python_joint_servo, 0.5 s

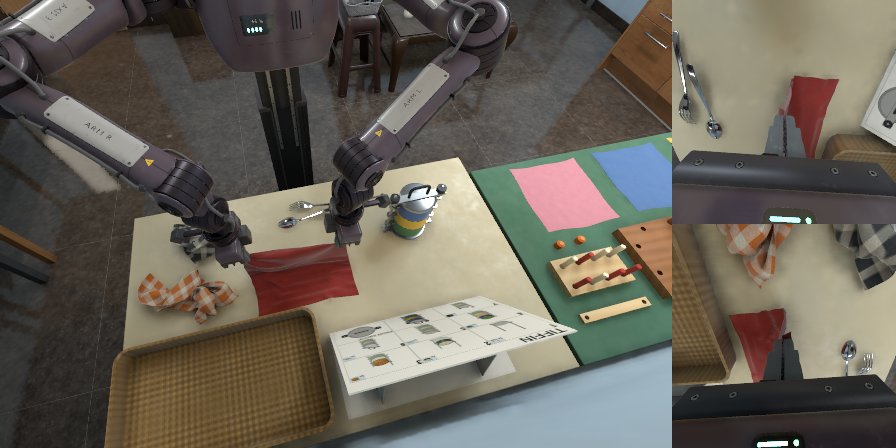R joints 89 42 -117 98 -57 -1 -125, 463 -179 141, 1 10 -99, -100 0 -1, 1. L joints 87 21 -115 88 -58 0 -113, 473 56 132, 0 -11 -99, 100 0 0, 2. Torso joints 849. Base. Camera 827 -47 844, -49 13 -86, 24 97 1
right.servo_j([1.559, 0.726, -2.047, 1.710, -1.003, -0.024, -2.176])
right.gripper.move(0.001)
left.servo_j([1.510, 0.371, -2.010, 1.540, -1.005, -0.005, -1.976])
left.gripper.move(0.002)
torso.move(0.849)
base.move(0.000, 0.000, 0.000)

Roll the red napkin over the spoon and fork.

right.servo_j([1.453, 0.753, -2.125, 1.785, -0.870, -0.163, -2.167])
right.gripper.move(0.000)
left.servo_j([1.408, 0.388, -2.062, 1.614, -0.918, -0.138, -1.946])
left.gripper.move(0.001)
